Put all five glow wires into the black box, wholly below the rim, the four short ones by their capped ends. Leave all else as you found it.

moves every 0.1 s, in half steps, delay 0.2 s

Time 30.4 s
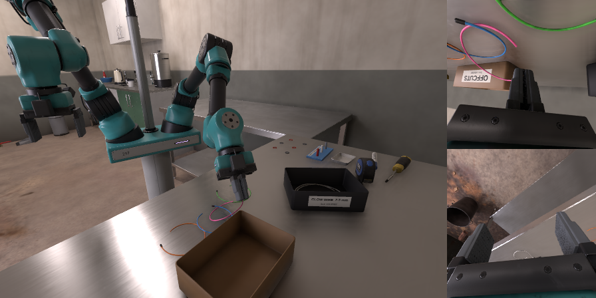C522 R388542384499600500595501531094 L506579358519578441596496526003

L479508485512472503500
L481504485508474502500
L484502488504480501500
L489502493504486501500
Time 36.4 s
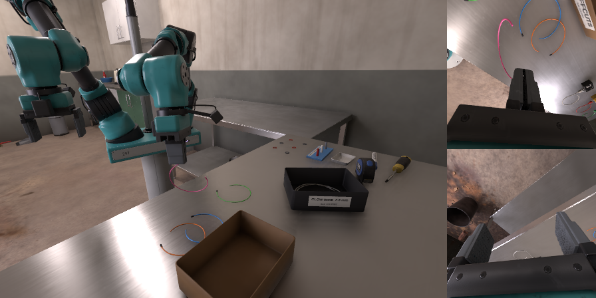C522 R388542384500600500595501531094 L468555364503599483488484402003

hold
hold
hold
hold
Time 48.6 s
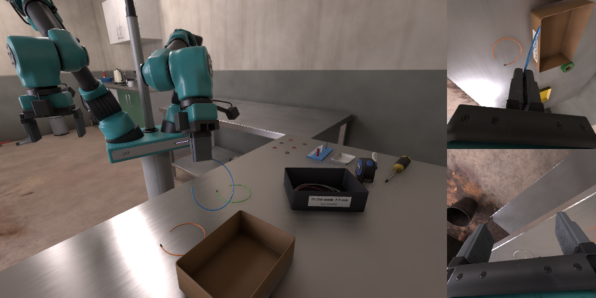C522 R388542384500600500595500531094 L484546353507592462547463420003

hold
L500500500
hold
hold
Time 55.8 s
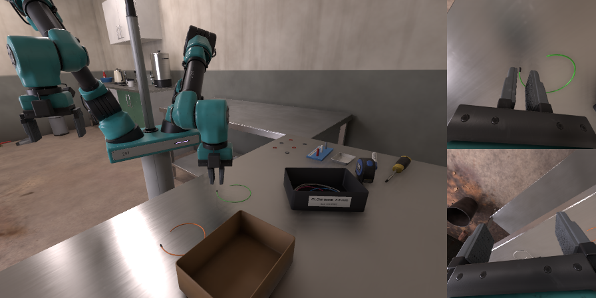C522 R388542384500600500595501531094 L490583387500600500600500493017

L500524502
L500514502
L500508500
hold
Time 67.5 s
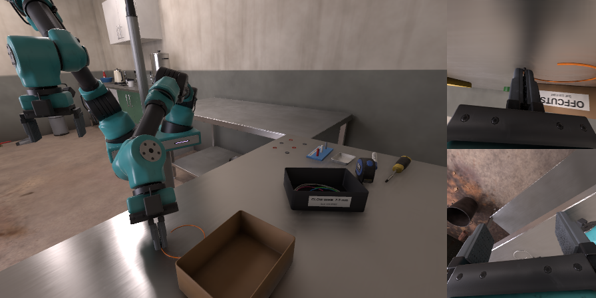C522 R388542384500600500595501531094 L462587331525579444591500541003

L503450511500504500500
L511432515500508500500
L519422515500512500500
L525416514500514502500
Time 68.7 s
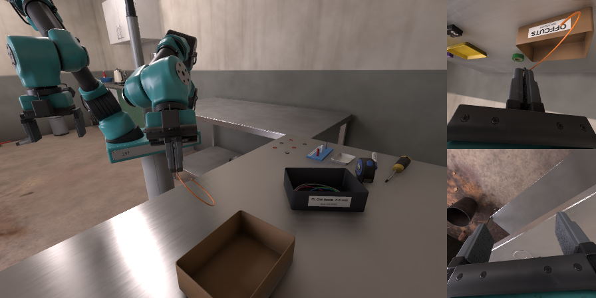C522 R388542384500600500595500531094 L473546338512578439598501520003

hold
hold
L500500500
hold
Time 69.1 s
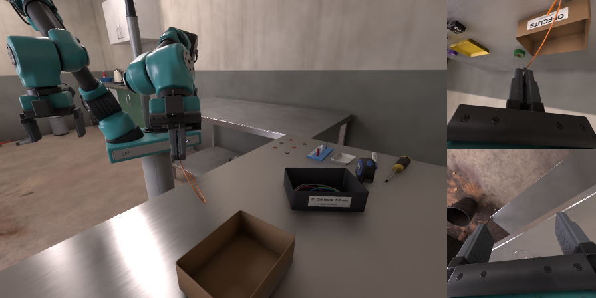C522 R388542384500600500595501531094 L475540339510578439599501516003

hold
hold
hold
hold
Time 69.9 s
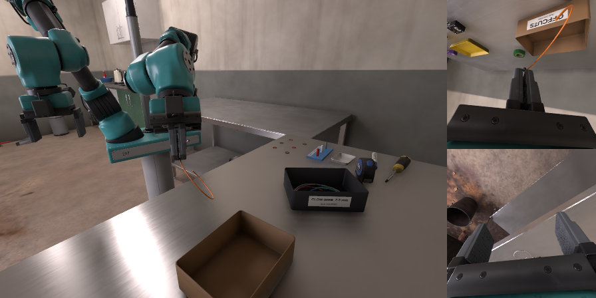C522 R388542384500600500595501531094 L475540339510578439599501516003

L573502528507500496500
L588502534510500494500
L596500536510500492500
L598500538508500492500
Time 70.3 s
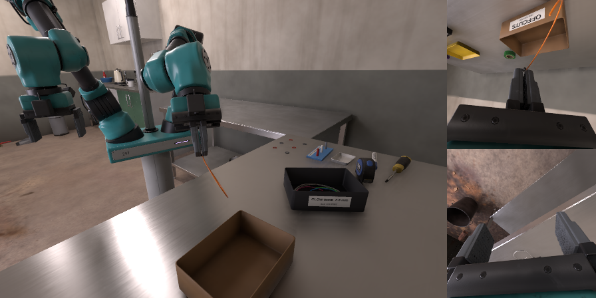C522 R388542384500600500595500531094 L487540344512580442599497516003

L596502538506500491500
L596500536506500491500
L596500536504500491500
L598500536501500488500
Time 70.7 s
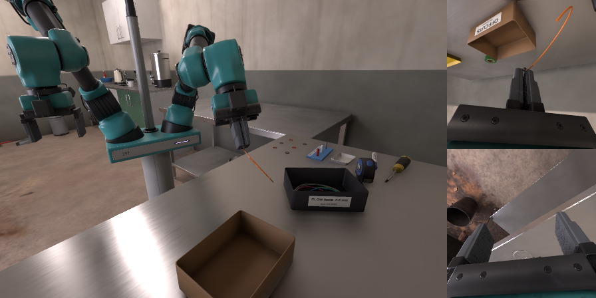C522 R388542384500600500595500531094 L509541352517583447598490516003

L598500538499500487500
L598500538500500490500
L596500536500500490500
L592500535499500489500
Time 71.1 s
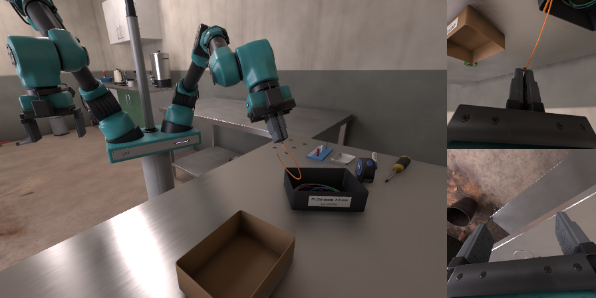C522 R388542384500600500595500531094 L530541360524582448597482515003

L586506534500500490500
L575514529502500492500
L555528520
L538538513502500499500
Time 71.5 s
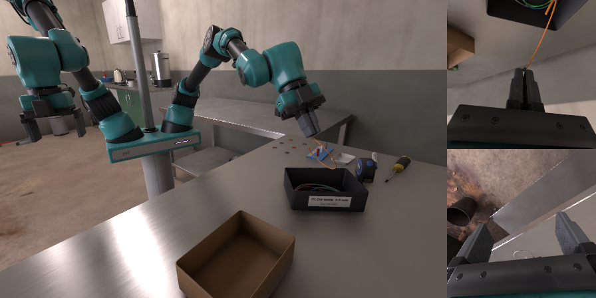C522 R388542384500600500595500531094 L551541368530580448596474515003

L519552507506500499500
L507566504506500501500
L498574500507500504500
L496574501509500506500
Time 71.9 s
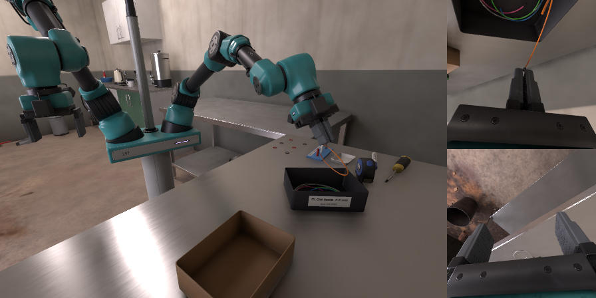C522 R388542384500600500595501531094 L560549371531581450595472514003

L491572502510500509500
L486570505514500510500
L480562505516500510500
L478558505518500511500
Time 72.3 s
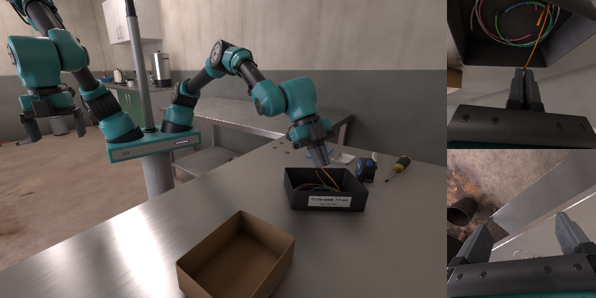C522 R388542384499600500595501531094 L559566372527585456596476512003

L482546506516500510500
L484538504512500509500
L489526503509500506500
L493518502505500503514
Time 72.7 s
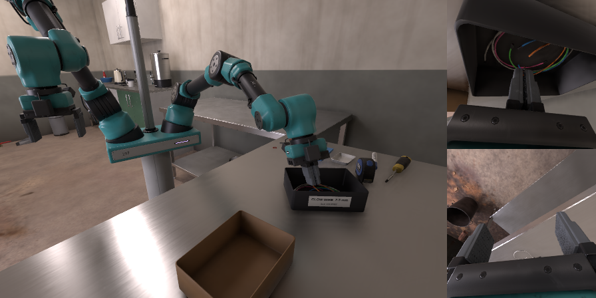C522 R388542384499600500595501531094 L555578373520592467598482509003

hold
hold
hold
hold
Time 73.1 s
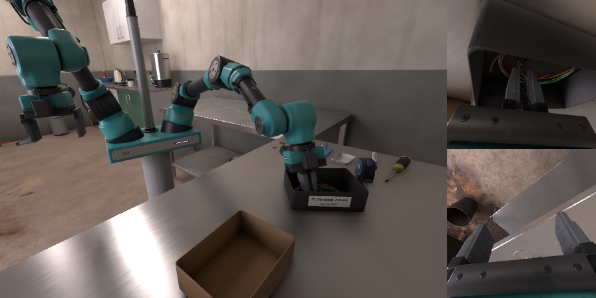C522 R388542384499600500595501531094 L553582374517594471598485509013

hold
hold
hold
L498492500
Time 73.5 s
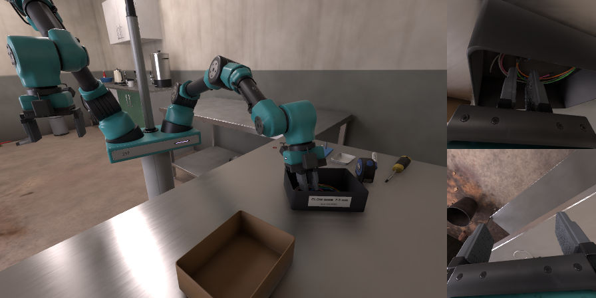C522 R388542384500600500595501531094 L553582374517594471598485509017

L498480501
L499464504
L501452506502500500500
L501438515504500501500
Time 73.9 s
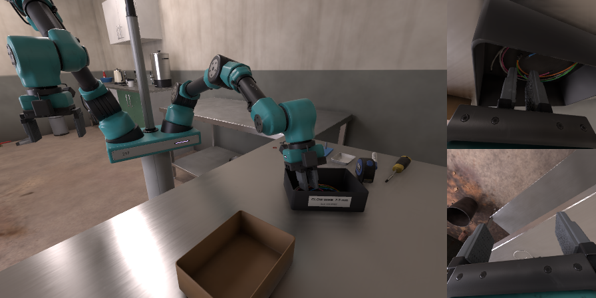C522 R388542384500600500595501531094 L553580374517594471598485509017

L503430523505500503509
L508424535509500506500
L512428544513500507513
L516428553515500508500
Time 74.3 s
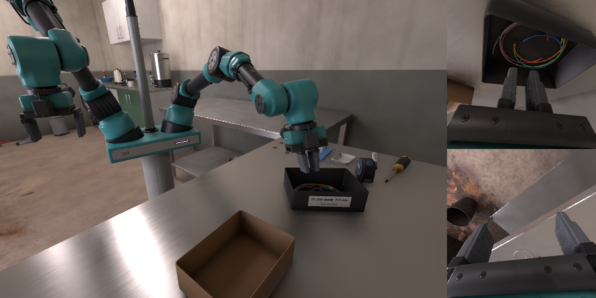C522 R388542384500600500595501531094 L553567377516595473599486509020

L517430556517500508507
L519436550515500508500
L515450541513500507500
L511464531509500504500
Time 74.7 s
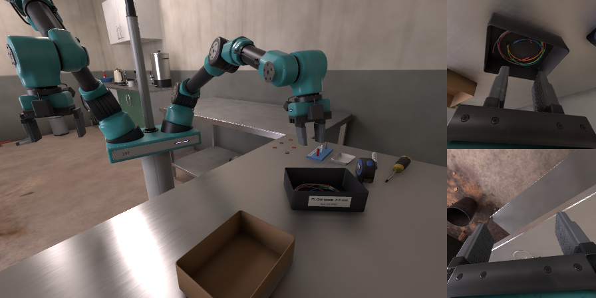C522 R388542384500600500595500531094 L556551388511598483599490507040

L505478520505500503500
L504490509
hold
L500500500
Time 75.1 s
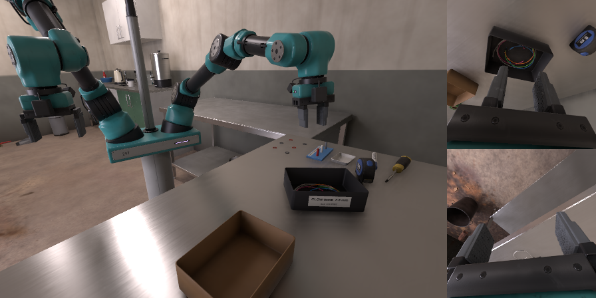C522 R388542384500600500595500531094 L559543395507599489600494507040

hold
hold
hold
hold
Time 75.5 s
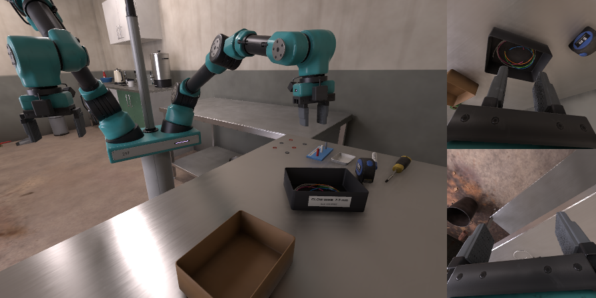C522 R388542384500600500595501531094 L559542395507599489600494507040

hold
hold
hold
hold
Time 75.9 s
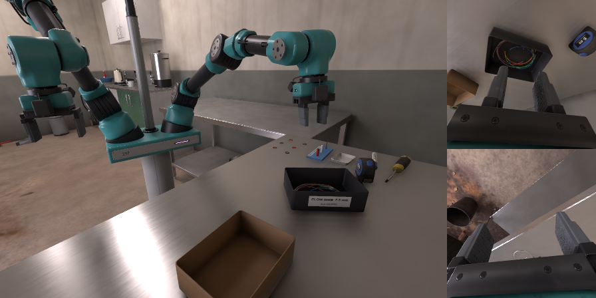C522 R388542384500600500595501531094 L559542395507599489600494507040

done
